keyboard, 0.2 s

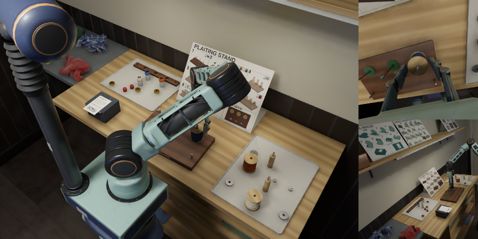R 67 1003 957, -1 100 0, 83 1 -56, 68. Base. Camera 1103, -1 71 71, 100 1 0

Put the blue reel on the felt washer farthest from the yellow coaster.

> r1 z3
